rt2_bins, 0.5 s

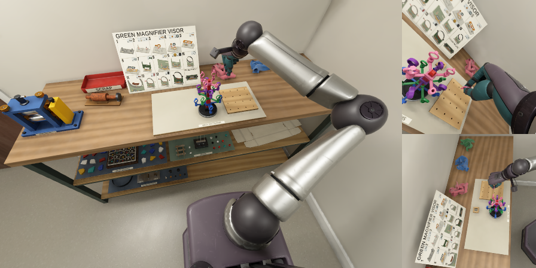R 627 -59 210, 6 -14 -99, 98 18 4, 0, tips 15 40 124, 17 50 125, 6 44 66, -10 41 58, -21 40 52. Base. Camera 14 143 642, 57 -8 -82, -13 -99 0

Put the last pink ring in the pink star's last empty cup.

0 92 166 141 128 124 138 255 128 128 128 128 128 128 128 129 127 127 129 127 127 129 126 128 128 128
